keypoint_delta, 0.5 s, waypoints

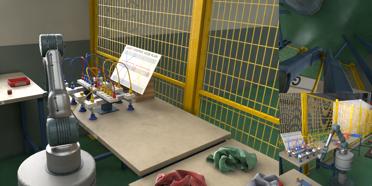R -429 816 1552, 20 96 20, -67 -1 74, 12. Base. Camera 1599, 1 34 94, 100 -4 0

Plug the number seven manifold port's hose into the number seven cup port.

R507335542479503517493501499 B500500500
